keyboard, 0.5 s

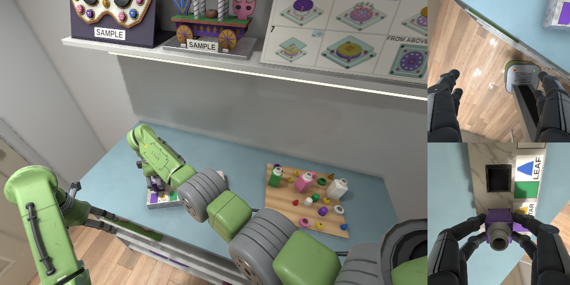R -236 675 442, -1 100 0, 14 0 -99, 38, tips 18 -26 146, 18 28 146, -18 27 146, -18 -27 146. L -390 601 218, 0 100 0, 99 0 17, 126, tips 18 74 147, 18 -74 147, -18 -74 147, -18 74 147. Base. Head -10 45. Camera 766, 0 71 71, 100 0 0

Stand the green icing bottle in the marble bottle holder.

R> z20 thumb 0 -14 1 index 0 14 1 middle 0 15 1 ring 0 -14 1
